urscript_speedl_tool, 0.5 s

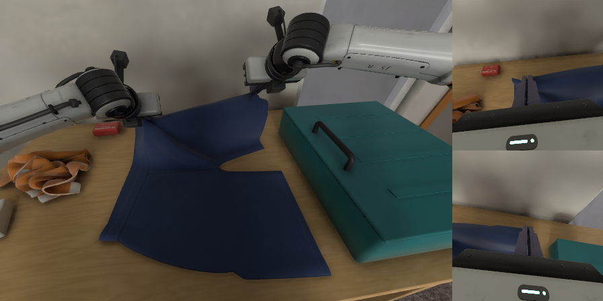R 86 223 532, -15 62 77, 98 1 18, 4. L -241 287 486, -17 62 77, 98 -1 22, 3. Base. Head -14 41. Camera 1179, 0 66 75, 100 0 0

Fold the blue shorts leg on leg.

speedl(in_tool([0.000, 0.000, 0.000, 0.00, 0.00, 0.00]), a=5) # right
rq_move(253) # right
speedl(in_tool([0.000, 0.000, 0.000, 0.00, 0.00, 0.00]), a=5) # left
rq_move(255) # left
set_base([-0.012, 0.000, 0.000])
set_head([0.00, 0.00])
